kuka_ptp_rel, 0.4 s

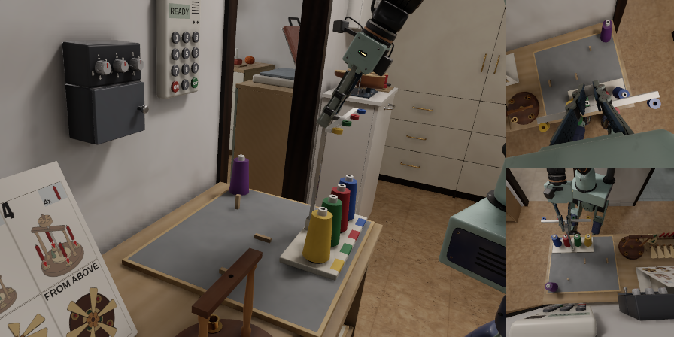R joints -86 46 -109 132 -110 -67 -80, 432 60 303, 36 17 -92, 41 -91 0, 17. Torso joints 368. Base. Camera -117 764 499, 69 -63 -35, -65 -76 8

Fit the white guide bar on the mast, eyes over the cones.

PTP_REL {A1 0.30, A2 0.19, A3 1.66, A4 1.04, A5 1.77, A6 1.48, A7 -0.55}
GRIP(7.0)
